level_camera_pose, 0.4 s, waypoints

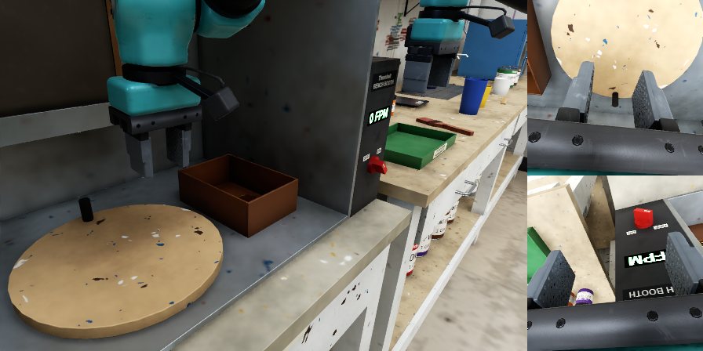R 298 91 643, 0 100 0, -71 0 -71, 94. L -130 164 418, -5 100 5, -69 0 -73, 42. Camera 346, 1 40 92, 100 -2 0
R574523411500600500429500429094 L468541355495600505431500427042

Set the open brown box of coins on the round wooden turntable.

L474551375491599509432500427042
